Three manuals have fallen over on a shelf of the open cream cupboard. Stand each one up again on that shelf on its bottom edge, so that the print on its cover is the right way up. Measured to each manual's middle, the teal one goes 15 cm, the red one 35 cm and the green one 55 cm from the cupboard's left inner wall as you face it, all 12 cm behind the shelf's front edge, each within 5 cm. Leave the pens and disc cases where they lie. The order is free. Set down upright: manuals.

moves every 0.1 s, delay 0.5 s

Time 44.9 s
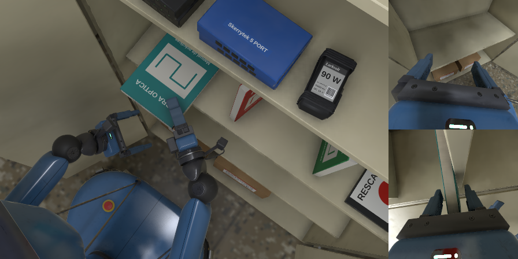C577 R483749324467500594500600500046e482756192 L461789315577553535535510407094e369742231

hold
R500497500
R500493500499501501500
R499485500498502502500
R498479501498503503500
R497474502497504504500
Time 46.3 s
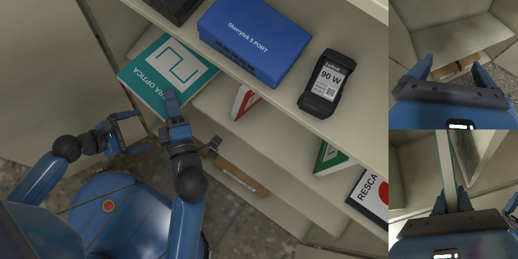C577 R482735326477511597489598486026e484757194 L461789315577553535535510407094e369742231

R505469515492514516500
R506470515493515517500
R506472514494516518500
R506475512495516518500
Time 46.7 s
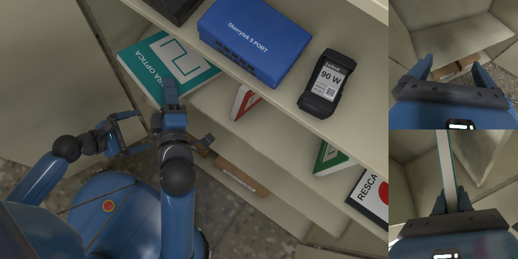C577 R482723329490521597471593476026e487758205 L461789315577553535535510407094e369742231

R507478510496516518500
R507482509497516518500
R508484508499517518500
R508487508500517518500
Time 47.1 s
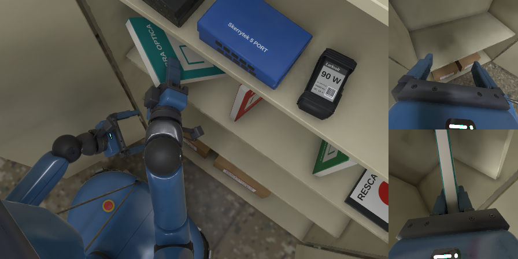C577 R485711336505535594443578474026e486756230 L461789315577553535535510407094e369742231

R508490506501517518500
R508493505502518518500
R507496504503518517500
R507498503505517517500
